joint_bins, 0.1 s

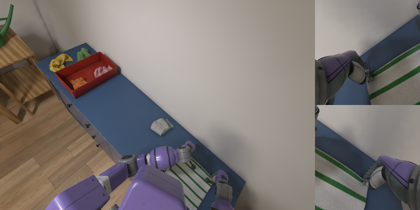R joints 74 32 -46 82 32 -67 33, 643 -183 21, 1 0 -100, 100 4 1, 0, tips 15 38 124, 22 53 126, 3 50 126, -13 47 121. L joints 70 6 -39 78 7 -79 38, 637 35 22, 2 0 -100, -100 -3 -2, 0, tips 15 -38 124, 22 -53 126, 3 -50 126, -13 -47 122. Torso joints 419. Base. Camera 189 87 1000, 48 28 -83, 69 -70 16

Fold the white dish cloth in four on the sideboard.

127 129 129 134 125 126 132 0 128 128 128 128 127 127 128 127 128 128 128 128 127 130 128 135 127 126 130 0 128 128 128 128 128 128 128 128 128 128 128 128 128 128 128 128
